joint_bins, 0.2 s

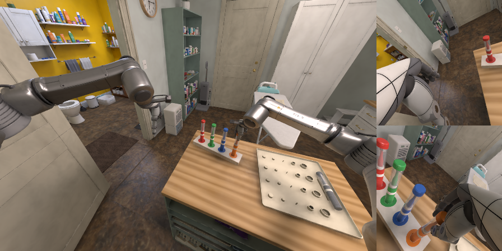R joints 54 67 -46 95 -129 75 -122, 685 -349 187, 2 -1 -100, 94 -33 2, 17, tips 16 33 134, 26 66 135, 6 67 135, -11 47 60. L joints 89 53 -65 100 -113 84 -114, 640 92 336, 0 0 -100, -100 0 0, 104, tips 9 10 133, 25 -112 135, 6 -113 135, -11 -113 131. Torso joints 785. Base. Camera 146 -9 661, 82 -7 -57, -8 -100 0

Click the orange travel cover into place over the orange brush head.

129 129 128 129 129 129 128 5 127 128 127 128 128 128 127 127 128 128 128 128 128 128 128 128 128 128 128 255 128 128 128 128 128 128 128 128 128 128 128 128 128 128 128 128
